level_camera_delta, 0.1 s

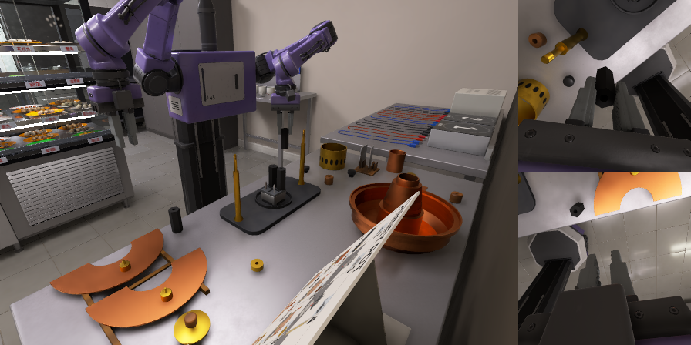R -312 183 595, 0 100 -1, -70 -1 -72, 18. L 86 253 907, 1 100 1, -100 1 10, 25. Base. Camera 455, -1 41 91, 100 2 0

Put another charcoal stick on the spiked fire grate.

R500500500500500500500 L466497435499507501475 B500500500
